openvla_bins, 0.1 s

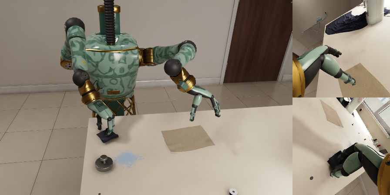R -138 117 815, -2 88 47, 78 31 -55, 25, tips 11 4 105, 17 36 99, 3 46 105. L 200 63 791, 11 98 18, -97 14 -22, 81, tips 13 9 104, 18 -87 105, 3 -89 106. Camera 505, 2 -88 -47

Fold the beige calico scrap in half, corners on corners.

127 124 126 128 128 128 80 128 128 128 128 128 128 128 128 128 127 129 129 130 128 128 184 128 127 127 128 128 128 128 128 128
